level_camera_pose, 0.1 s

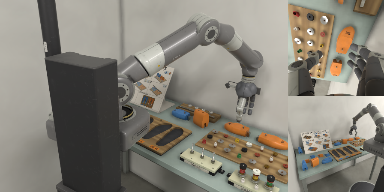R 508 576 1164, -1 100 -1, 53 1 85, 84, tips 0 -56 176, 30 51 178, 0 51 178, -30 51 178. Base. Camera 709, 0 38 92, 100 -1 0
R627644541499600499553501585084t500500500i500500500m500500500r500500500 B500500500

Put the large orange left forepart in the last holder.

R632653545500600500566500575088t500498500i500504500m500504500r500504500
